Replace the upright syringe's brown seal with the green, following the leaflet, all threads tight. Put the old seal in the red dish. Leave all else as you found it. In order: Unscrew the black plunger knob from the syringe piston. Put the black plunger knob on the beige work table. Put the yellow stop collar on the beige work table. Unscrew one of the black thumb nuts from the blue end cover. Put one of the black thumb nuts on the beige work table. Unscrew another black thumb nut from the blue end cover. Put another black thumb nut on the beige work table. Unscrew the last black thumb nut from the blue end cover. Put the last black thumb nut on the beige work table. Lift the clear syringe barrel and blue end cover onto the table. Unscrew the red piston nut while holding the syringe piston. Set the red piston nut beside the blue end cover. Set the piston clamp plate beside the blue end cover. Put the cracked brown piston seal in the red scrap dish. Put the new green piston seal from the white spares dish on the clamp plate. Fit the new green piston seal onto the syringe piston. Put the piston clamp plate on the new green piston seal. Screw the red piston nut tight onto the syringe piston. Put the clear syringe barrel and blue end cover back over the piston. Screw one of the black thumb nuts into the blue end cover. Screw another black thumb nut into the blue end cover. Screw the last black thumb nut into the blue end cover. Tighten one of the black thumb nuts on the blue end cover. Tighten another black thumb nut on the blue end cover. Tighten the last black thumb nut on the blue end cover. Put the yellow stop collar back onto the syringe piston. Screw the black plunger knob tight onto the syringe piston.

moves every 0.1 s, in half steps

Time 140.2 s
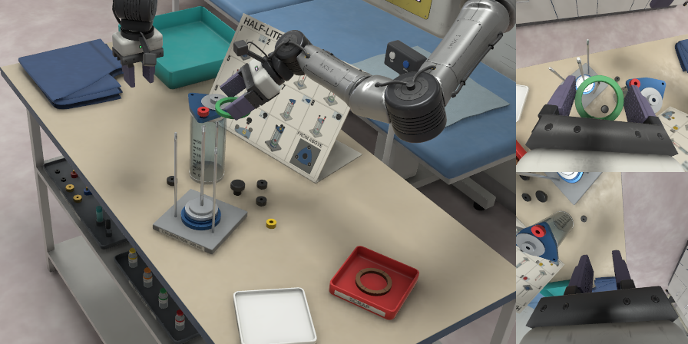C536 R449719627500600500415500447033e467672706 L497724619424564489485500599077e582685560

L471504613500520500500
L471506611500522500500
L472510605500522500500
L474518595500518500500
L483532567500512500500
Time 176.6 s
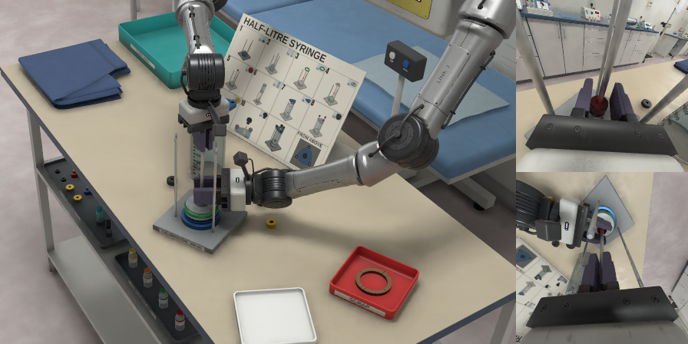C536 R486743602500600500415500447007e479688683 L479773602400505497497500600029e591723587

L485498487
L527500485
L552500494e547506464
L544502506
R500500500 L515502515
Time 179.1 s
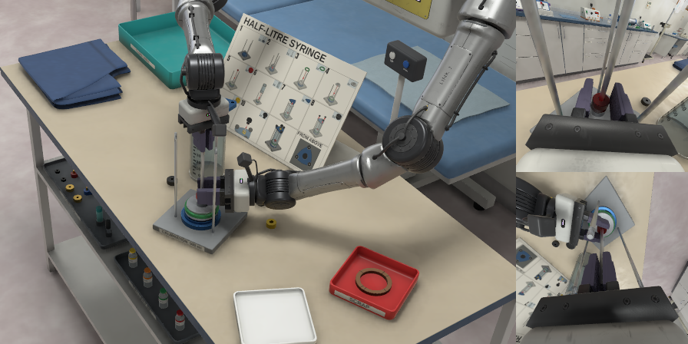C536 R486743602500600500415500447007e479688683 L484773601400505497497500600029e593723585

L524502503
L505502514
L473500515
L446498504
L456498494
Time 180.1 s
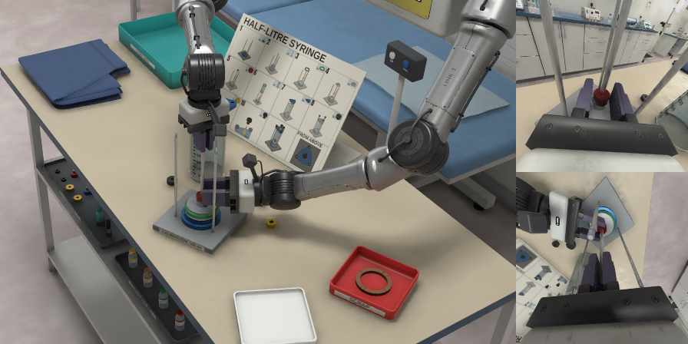C536 R486743602500600500415500447007e479688683 L486773602400505497497500600029e596724584

L471500515
L446498506
L456496494
L485498487
L527502487
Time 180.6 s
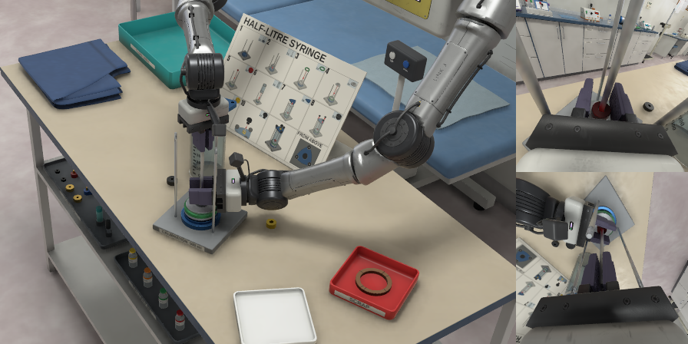C536 R486743602500600499415500447007e479688683 L479773601400505497497500600030e589722588

L554502494e547506464
L544502506
L517502513
L488500510
L474500499500498500500
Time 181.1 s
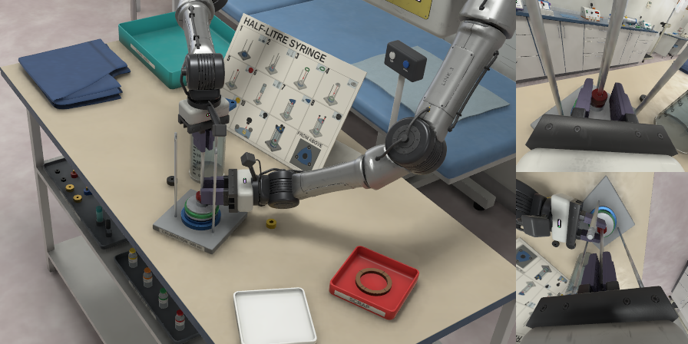C536 R486743602500600500415500447007e479688683 L484773603400505497497500600029e595724585

L478498493500482500500
L492500494500466500500
L504502498500458500500
L506502496500460500483
L504502496500474500500
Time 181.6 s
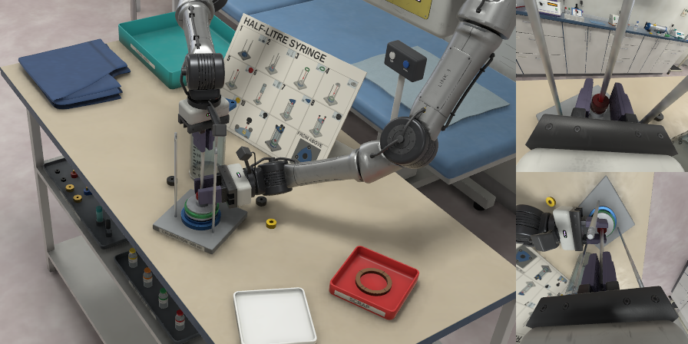C536 R486743602500600500415500447007e479688683 L482773601405505468468500595029e594729595

hold
hold
hold
hold
R500500500500492500500
R500500500500454500500
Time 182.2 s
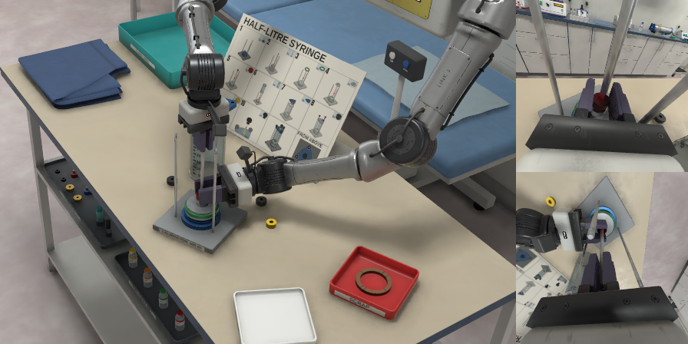C536 R486743602500600500416500446007e479688683 L483774601406505466466500594025e594730597

R500500500500414500500e492478496
R500500500500392500500
R500500500500388500500
R500500500500386500500
R500500500500394500500
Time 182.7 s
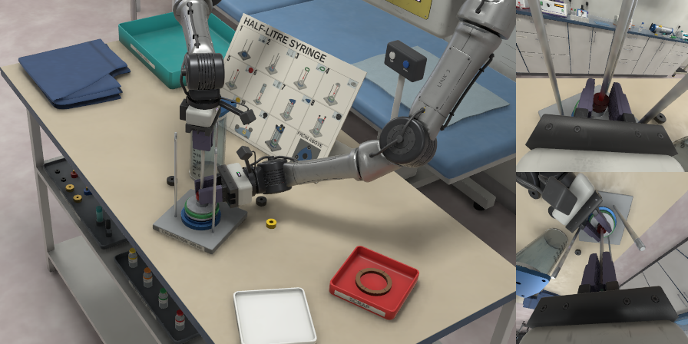C536 R486743602500600500480500402007e478683682 L483774601406505466466500594025e594730597

R500504500500432500500
R502510502500474500500
R502516502
R502522502 L500498500500502500500
L498498502500514500500
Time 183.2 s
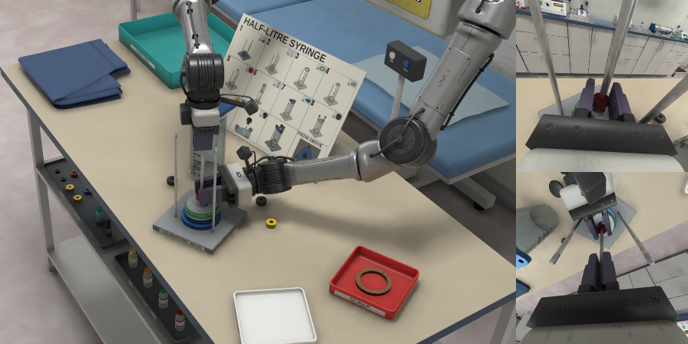C536 R485743602500600500521500402007e478682682 L483774601406505467467500594025e594730597

L498498504500526500500
L498498504500534500500
L498498504500536500500
R502522504500500500500 L498498506500536500500
L498498506500534500500
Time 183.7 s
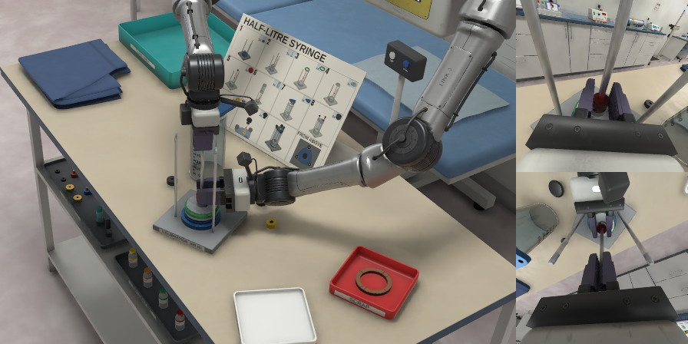C536 R485743602500600500521500402007e478682682 L483774602400505493493500600025e594725587

L498498506500534500500
L500498506500534500500
L500498504500522500500
hold
hold
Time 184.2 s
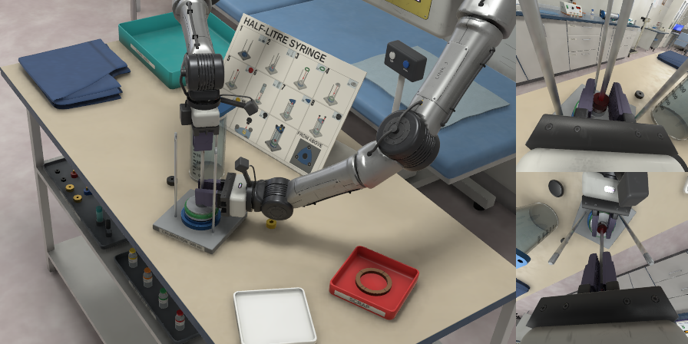C536 R485743602500600500521500402007e478682682 L483774602401505514514500599025e590719582

R502522504 L500498502500502500500
hold
R502516504
R502506504
R502500504500502500523 L500498502500502500510
L500498502500502500508
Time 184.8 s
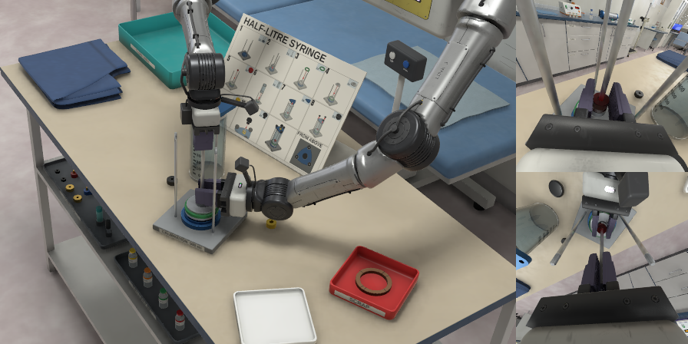C536 R486743602500600500521500402007e477682682 L483774602401505514514500599025e589718582

hold
hold
hold
R500498500
hold
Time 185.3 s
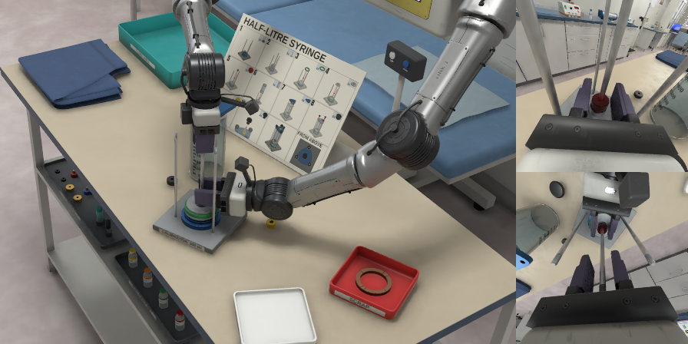C536 R486743602500600500520500402030e477682682 L483773603401505515515500599033e589718582

hold
hold
R500486500 L522500497
R500472500 L548500492
R502478498 L576502487
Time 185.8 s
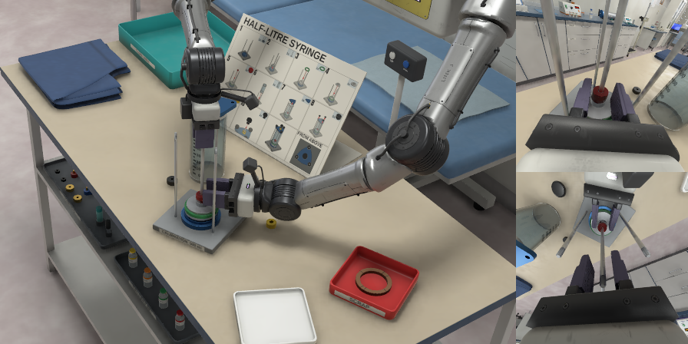C536 R486739602500600500520500402030e477681683 L489773602401506515515500599033e594719578

L585502486
R500500500 L576500489
L556500492
L528498497
hold
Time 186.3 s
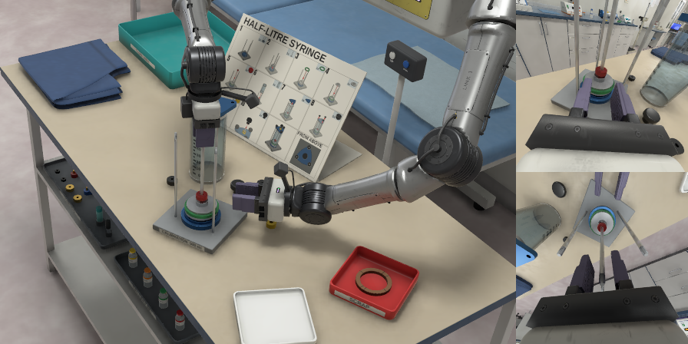C536 R486739602500600500520500402030e477681683 L504773599401506515515500599033e609719570

hold
hold
R500498500
R500490500e498484498 L500490498e496486498
R500474500e498466498 L500474500e496470498
R498456500e500456500 L498456498e498458498
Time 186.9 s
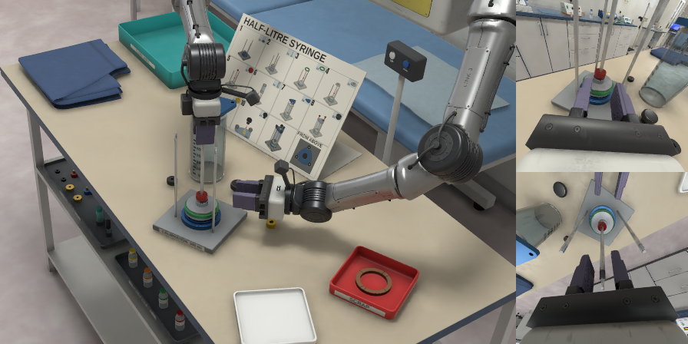C536 R486736602500600500520500402030e476677682 L504771600401505515515500599033e608716570

R500450500e500454500 L500450500e502454498
R500454502e500456500 L500452500e502454498
R502462500e502460498 L500462500e498458502
R500478500e502474498 L500478500e496472504
L500492502e496488504
